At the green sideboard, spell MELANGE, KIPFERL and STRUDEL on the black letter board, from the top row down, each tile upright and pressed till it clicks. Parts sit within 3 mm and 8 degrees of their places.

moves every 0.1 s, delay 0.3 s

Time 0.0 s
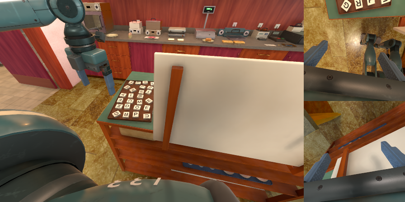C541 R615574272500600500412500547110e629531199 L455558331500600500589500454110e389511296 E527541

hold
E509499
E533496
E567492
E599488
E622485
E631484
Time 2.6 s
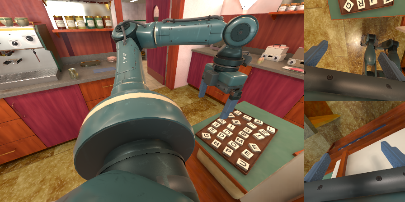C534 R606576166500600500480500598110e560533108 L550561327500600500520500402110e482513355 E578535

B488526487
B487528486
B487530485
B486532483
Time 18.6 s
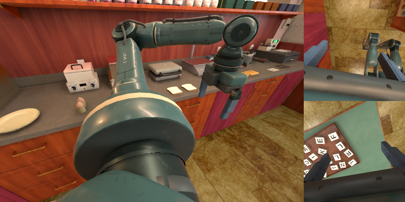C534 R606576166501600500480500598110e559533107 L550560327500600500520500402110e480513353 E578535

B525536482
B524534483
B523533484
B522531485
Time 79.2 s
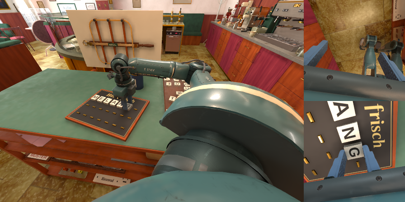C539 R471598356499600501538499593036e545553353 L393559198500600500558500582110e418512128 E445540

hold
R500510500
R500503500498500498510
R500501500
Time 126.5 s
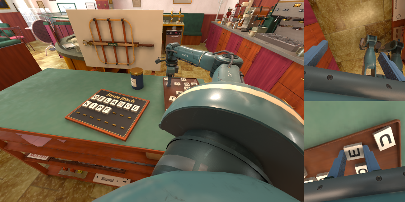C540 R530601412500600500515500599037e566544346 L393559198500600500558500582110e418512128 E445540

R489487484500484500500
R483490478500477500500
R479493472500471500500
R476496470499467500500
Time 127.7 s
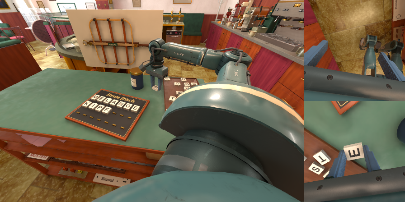C540 R506591384501600501420500560037e570541344 L393559198500600500558500582110e418512128 E445540

R470500473500466500500
R470499474500466500500
R470501474500466500500
R469500475500466501500
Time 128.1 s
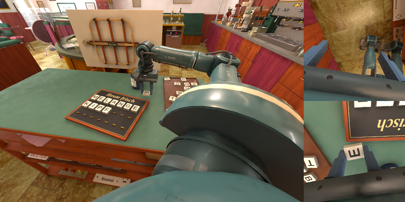C540 R493591372500600500401500512037e564544347 L393559198500600500558500582110e418512128 E445540

R468500476499467500500
R468500477499467500500
R467501477500466500500
R467501477500466501500
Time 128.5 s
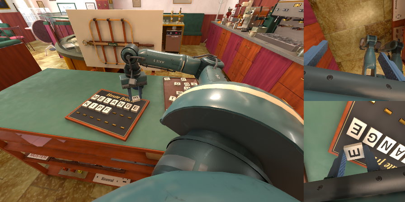C540 R479591361500600500408500461037e554548351 L393559198500600500558500582110e418512128 E445540

R469502479500468500500
R472504482500472500500
R479506487500479500500
R487506492500487501500
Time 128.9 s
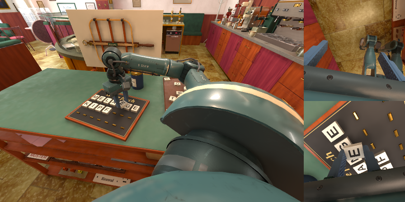C540 R464591351500600500439500421037e540552354 L393559198500600500558500582110e418512128 E445540

R494504496500494501500
hold
hold
hold
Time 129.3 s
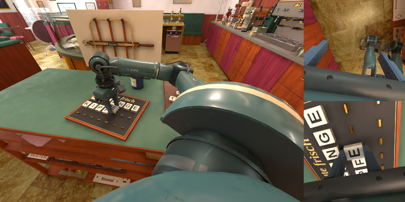C540 R456593346500600500463500407037e530555354 L393559198500600500558500582110e418512128 E445540

R500506500
R499511500
R499511500
R500508500
R500510500
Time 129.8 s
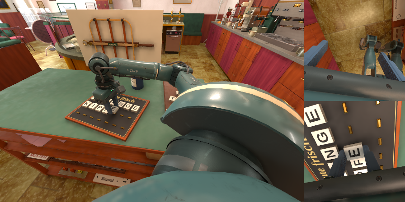C540 R456594346500600500463500407037e529556354 L393559198500600500558500582110e418512128 E445540

R500514500
R500518500
R500523500
R500524500
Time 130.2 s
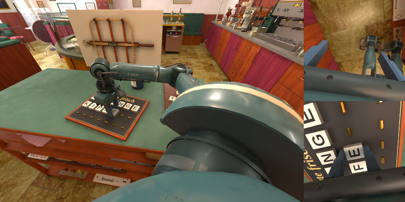C539 R456598346500600500463500407037e530557354 L393559198500600500558500582110e418512128 E445540

hold
hold
R500512500
R500503500499500499510
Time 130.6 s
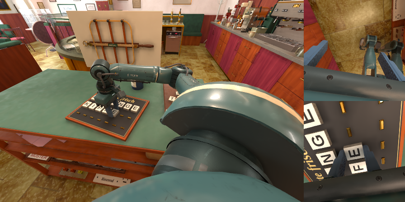C539 R455599346499600501463501407037e529557355 L393559198500600500558500582110e418512129 E445540

R500501500
hold
R500498500
R500498500
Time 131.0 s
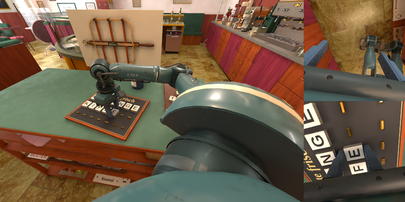C540 R456599345500600500463500407046e530557354 L393559198500600500558500582110e418512128 E445540

R500491500
R501485500
R507485500500502500500
R516489500500506500500
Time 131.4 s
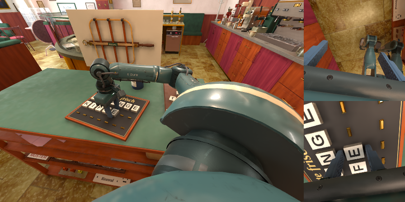C540 R456598345500600500463500407047e529557354 L393559198500600500558500582110e418511128 E445540

R529493500500511500500
R542495499500516500500
R552496499500519500500
R558497499500521500500
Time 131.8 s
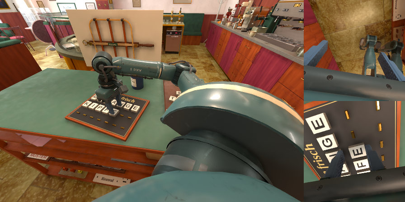C540 R461592345500600500457500410047e532555354 L393559198500600500558500582110e418512128 E445540

R560499499499522500500
R560500498499523499500
R560500498500523499500
R560500499500523500500e557464453
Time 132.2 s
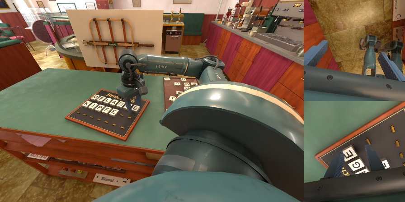C540 R484591345499600501433500426047e555548351 L393559198500600500558500582110e418512128 E445540

R561500499499522500500
R560501499499522500500
R556502499500521499500
R550504499500519499500
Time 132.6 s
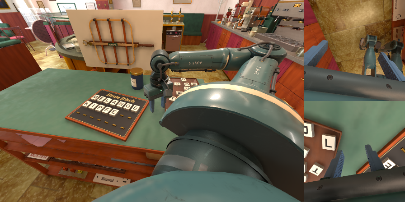C540 R510591344499600500412500453047e582533334 L393559198500600500558500582110e418512128 E445540

R538507500500514499500
R524508500500509500500
R511505500e503500490
R504502501e502503497
